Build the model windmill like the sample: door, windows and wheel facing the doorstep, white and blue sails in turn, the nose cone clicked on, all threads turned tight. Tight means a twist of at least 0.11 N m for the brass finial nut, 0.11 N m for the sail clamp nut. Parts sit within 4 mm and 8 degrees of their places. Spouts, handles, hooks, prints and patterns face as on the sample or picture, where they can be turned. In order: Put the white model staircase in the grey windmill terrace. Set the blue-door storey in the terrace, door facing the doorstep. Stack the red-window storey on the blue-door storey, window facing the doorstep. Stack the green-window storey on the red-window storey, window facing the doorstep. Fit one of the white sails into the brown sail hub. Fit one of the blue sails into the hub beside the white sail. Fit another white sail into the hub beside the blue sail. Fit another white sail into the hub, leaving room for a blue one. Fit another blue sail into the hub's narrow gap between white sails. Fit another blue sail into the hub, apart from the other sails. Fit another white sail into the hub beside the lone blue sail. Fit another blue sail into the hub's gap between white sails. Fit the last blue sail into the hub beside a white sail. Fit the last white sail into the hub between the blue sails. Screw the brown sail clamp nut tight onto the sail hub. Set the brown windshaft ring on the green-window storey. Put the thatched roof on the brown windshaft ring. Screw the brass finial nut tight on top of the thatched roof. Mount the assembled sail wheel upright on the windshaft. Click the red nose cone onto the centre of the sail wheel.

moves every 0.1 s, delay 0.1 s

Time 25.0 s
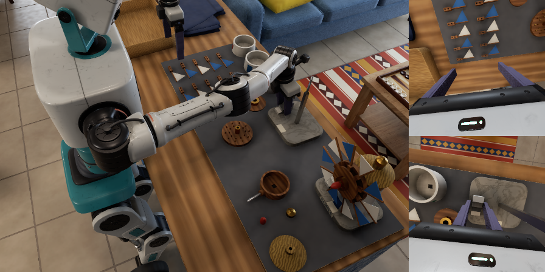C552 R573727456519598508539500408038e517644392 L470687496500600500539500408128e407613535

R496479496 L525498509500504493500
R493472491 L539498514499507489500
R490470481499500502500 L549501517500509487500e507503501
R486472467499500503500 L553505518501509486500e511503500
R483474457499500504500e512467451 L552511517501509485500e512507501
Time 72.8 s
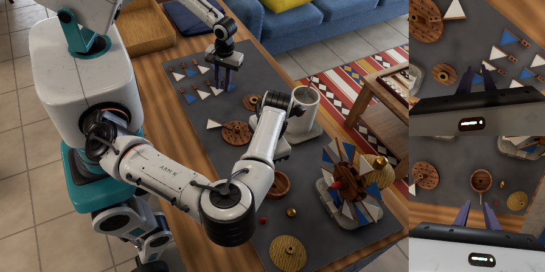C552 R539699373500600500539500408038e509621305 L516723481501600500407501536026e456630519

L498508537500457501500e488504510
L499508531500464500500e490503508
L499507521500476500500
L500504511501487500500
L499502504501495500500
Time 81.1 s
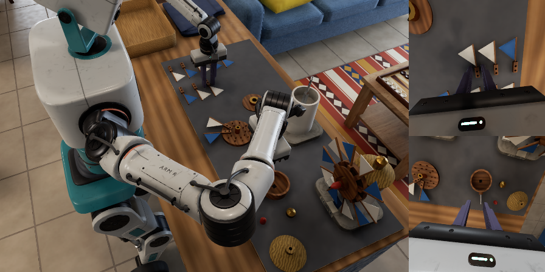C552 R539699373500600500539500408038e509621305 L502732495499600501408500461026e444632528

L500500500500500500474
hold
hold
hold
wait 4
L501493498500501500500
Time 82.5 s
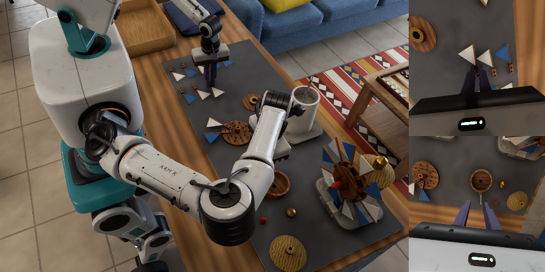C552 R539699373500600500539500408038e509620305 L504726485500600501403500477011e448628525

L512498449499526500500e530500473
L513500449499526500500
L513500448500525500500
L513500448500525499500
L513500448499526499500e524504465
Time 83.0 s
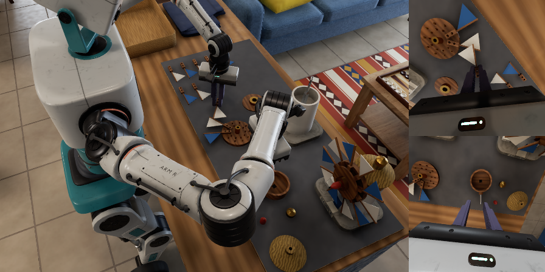C552 R539699373500600500539500408038e509621305 L511724457499600501404499527011e465629508

L512500449499526500500
L512502451499525499500
L511504454499523499500
L509504466500517499500
L506504479500510500500
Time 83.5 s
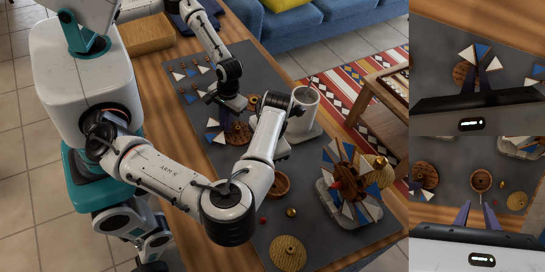C552 R539699373500600500539500408038e509621305 L517725429500600500428500569011e477634487

L503502490499505500500
hold
hold
hold
hold
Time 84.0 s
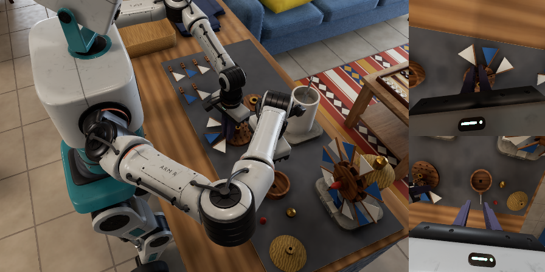C552 R539699373500600500539500408038e509621305 L519726423500600500435500576011e478636482

L500504501500501499500e500498500
L499507502501502499500
L499508501
L500508500
L500505500
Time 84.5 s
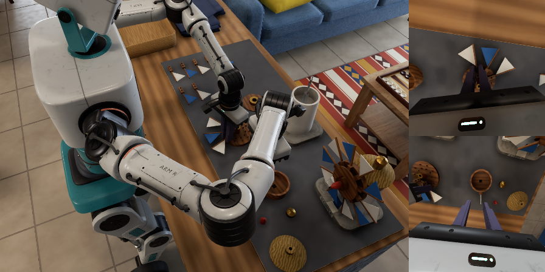C552 R539699373500600500539500408038e509620305 L518729423500600501436500577011e479636482

L500502500
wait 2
L500501500500500500510
L500501500500500500503
L500497500
L500489501
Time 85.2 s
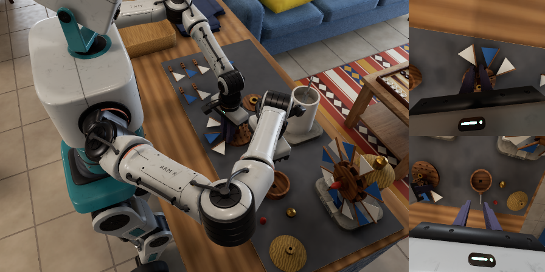C552 R539699373500600500539500408038e509620305 L518729423500600501436500577021e479637482

L496484510500494500500
L488485526500485500500e489484528
L482489539499479500512e484482537
L478495546499475501500
L477499547500473501500
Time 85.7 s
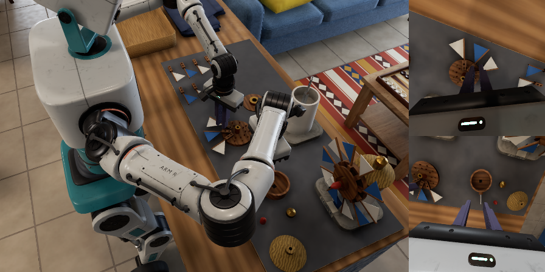C552 R539699373500600500539500408038e509621305 L513723436501600500419501559014e474631493

L477500548500473501500
L477500548500473501500e470492538
L478500548501473500500e468493535
L478502548501474501500e466496533
L478503548500474501500e464497530
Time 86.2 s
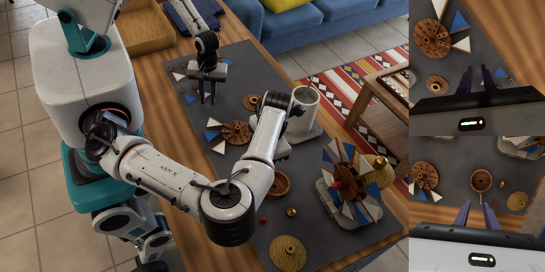C552 R539699373500600500539500408038e509621305 L500723463501600500401501510026e458627516

L478505547500474501500e463498527
L479509545500475501500
L482510537501479501500
L488509525501486500500
L494506513500492500500
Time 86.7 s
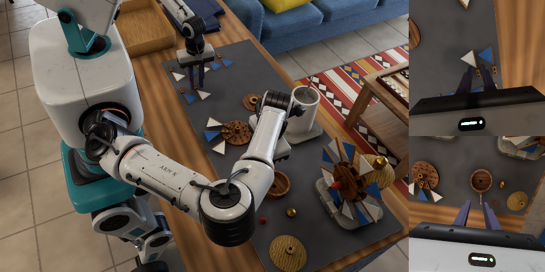C552 R539699373500600500539500408038e509621305 L490727487500600500406500466026e438627530

L498502505
hold
hold
hold
L500500500
hold
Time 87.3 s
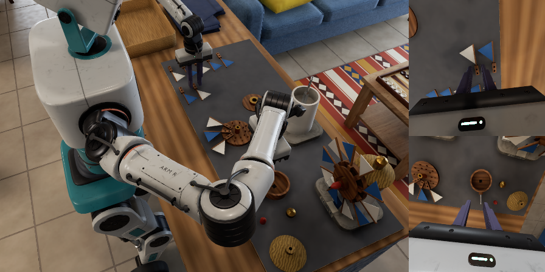C552 R539699373500600500539500408038e509621305 L489728489500600500408500461026e435628532

hold
L500505500
L501510501501500501500
L501512501
L501510500
L500506500
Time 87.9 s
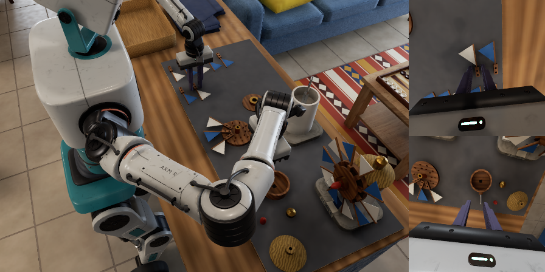C552 R539699373500600500539500408038e509621305 L489732489499600500408499461026e437630532

hold
hold
L500500500500500500474
hold
hold
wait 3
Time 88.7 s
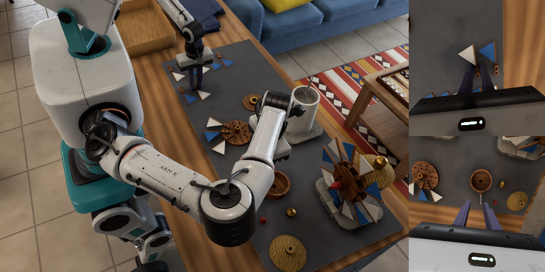C552 R539699373500600500539500408038e509621305 L489733489499600501408500461011e438631531

hold
hold
L499492498
L498485493
L493482478e505489496
L489483462500501500500e513486491
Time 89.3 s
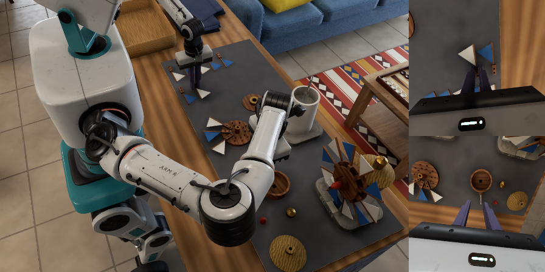C552 R539699373500600500539500408038e509621305 L488728487500600501408500461011e437629531

L489483454
L492484451
L500487449
L509491449e537494471
L519496451e538497466
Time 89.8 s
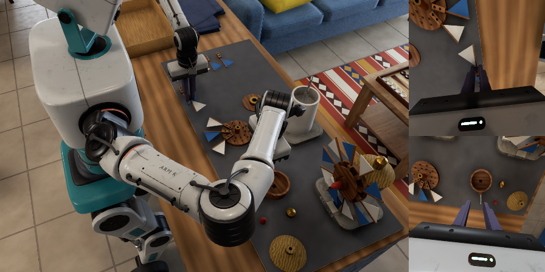C552 R539699373500600500539500408038e509621305 L485720460500600501407500462011e450623522

L526499453e536502463
L528500454499501499500e532505462
L530500456e528507462
L534502459e525509461
L538504464e522512461
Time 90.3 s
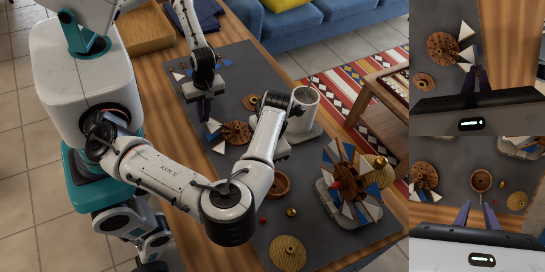C552 R539699373500600500539500408038e509621305 L499719434499600501407500463011e469625500

L544507471e518516464
L548509479e515518465
L549511486e512519466
L547511491e509520468
L536509496e505515476
